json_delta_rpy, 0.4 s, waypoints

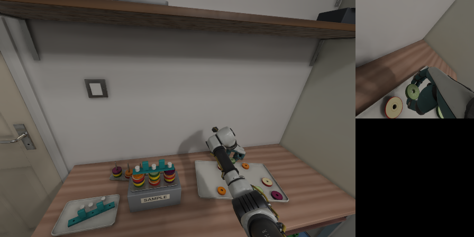R 466 -653 67, 0 1 -100, -12 -99 -1, 37, tips 15 21 124, 24 73 125, 6 73 125, -10 41 63, -21 39 57. Base. Camera 111 -54 622, 76 -48 -45, -52 -86 4

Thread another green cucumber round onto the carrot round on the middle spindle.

{"arm": {"position": {"x": 39.8, "y": 92.5, "z": 47.7}, "rotation": {"roll": 0.0, "pitch": 0.1, "yaw": 11.1}, "grip": 0.22, "thumb": {"thumb_x": 0.8, "thumb_y": 10.1, "thumb_z": -1.8}, "index": {"index_x": -1.0, "index_y": -6.0, "index_z": -1.0}, "middle": {"middle_x": 0.0, "middle_y": -6.0, "middle_z": -1.6}, "ring": {"ring_x": 0.0, "ring_y": 0.0, "ring_z": -3.5}, "little": {"little_x": 0.1, "little_y": 0.2, "little_z": -2.7}}, "base": {"forward": 0.0, "left": -0.1, "turn_left": 0.0}}
